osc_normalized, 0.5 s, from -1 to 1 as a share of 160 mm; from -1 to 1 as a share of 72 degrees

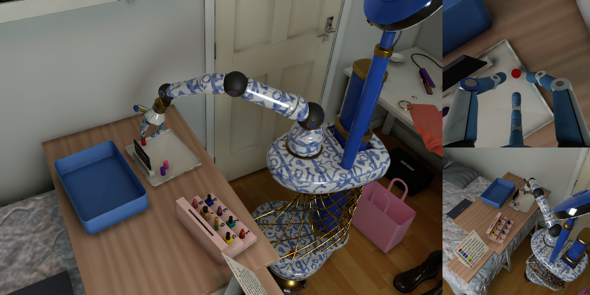R 687 -319 77, 42 -12 -90, -66 -72 -22, 40, tips 0 -28 146, 24 14 146, -24 14 146. Base. Camera 796 1110 1326, -22 -69 -69, -95 30 2

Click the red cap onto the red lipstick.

[0.096, -0.025, -0.219, 0.000, 0.000, 0.000, 0.53, 0.000, 0.029, -0.006, -0.034, -0.019, -0.008, 0.025, -0.017, -0.007, 0.000, 0.000, 0.000]
